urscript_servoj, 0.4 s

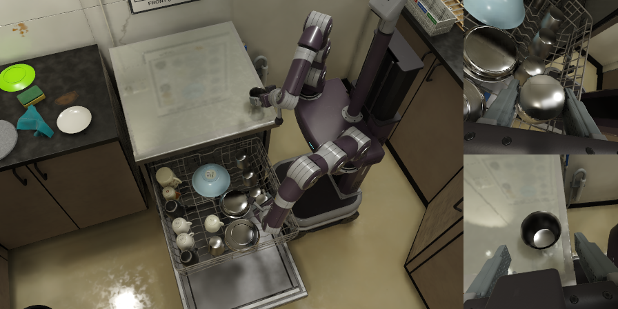R joints -45 8 2 118 146 -86 -38, 303 -120 957, 8 -71 -70, -99 -11 0, 94. L joints 23 68 -15 109 -135 -59 -130, 405 191 674, -15 -73 -67, -89 -19 41, 60. Torso joints 520. Base. Camera 753 857 2241, -16 -50 -85, -95 31 0
servoj([-0.7910, 0.1373, 0.0295, 2.0613, 2.5508, -1.4960, -0.6621]) # right
rq_move(0) # right
servoj([0.4079, 1.1852, -0.2676, 1.9105, -2.3576, -1.0365, -2.2646]) # left
rq_move(93) # left
set_torso([0.520])
set_base([0.000, 0.000, 0.0000])

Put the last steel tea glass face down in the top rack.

servoj([-0.7909, 0.2257, -0.1465, 2.1481, 2.5507, -1.4969, -0.6629]) # right
servoj([0.4048, 1.3363, -0.4451, 2.0076, -2.3693, -0.8971, -2.5559]) # left
rq_move(120) # left
set_torso([0.518])
set_base([0.000, 0.000, -0.0001])
